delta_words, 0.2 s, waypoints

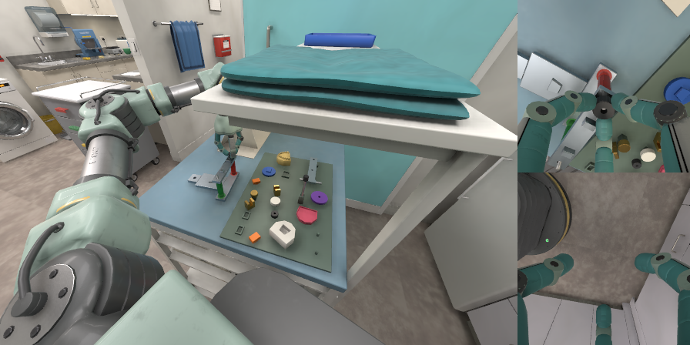R 482 419 -160, 0 100 0, 81 0 -59, 70, tips 0 -43 147, 38 22 147, -37 21 147. L -102 361 539, -1 100 0, 67 0 74, 18, tips 0 17 146, 15 -9 146, -15 -8 145. Base. Head 34 40. Camera 476, 0 65 76, 100 0 0

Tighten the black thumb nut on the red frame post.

R right 0 tipaway 0 close 1t500500500i499500499m500500500 L right 0 cw 36 close 15t500491496i490509494m511504495 B500500500
